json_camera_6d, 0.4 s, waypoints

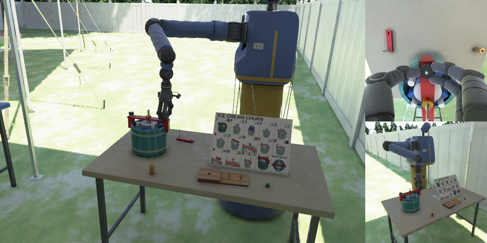R -96 -20 1775, -3 93 38, -36 35 -87, 19, tips 0 -23 158, 15 19 159, -15 17 159. Base. Camera 822, 1 -94 -35
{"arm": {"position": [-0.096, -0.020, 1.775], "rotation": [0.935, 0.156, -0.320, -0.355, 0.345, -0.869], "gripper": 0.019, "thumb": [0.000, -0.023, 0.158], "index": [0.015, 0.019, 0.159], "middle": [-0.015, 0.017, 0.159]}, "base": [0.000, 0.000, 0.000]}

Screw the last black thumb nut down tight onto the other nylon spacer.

{"arm": {"position": [-0.096, -0.020, 1.775], "rotation": [0.931, 0.161, -0.327, -0.363, 0.341, -0.867], "gripper": 0.004, "thumb": [0.000, -0.006, 0.148], "index": [0.015, 0.007, 0.154], "middle": [-0.015, 0.007, 0.155]}, "base": [0.000, 0.000, 0.000]}
